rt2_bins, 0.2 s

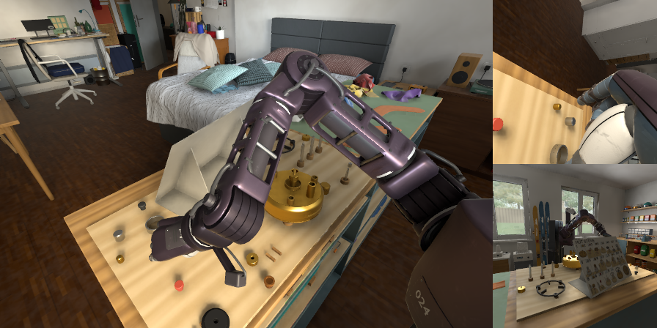R 526 -130 181, 9 -49 -87, 98 19 0, 60, tips 13 -10 103, 13 87 104, 5 37 62, -8 33 55, -18 33 50. Base. Camera 404 147 573, -2 -82 -58, -100 3 -1

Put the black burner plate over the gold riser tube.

0 120 134 126 142 127 156 99 128 135 128 128 123 129 128 128 128 128 128 128 128 128 128 128 128 128
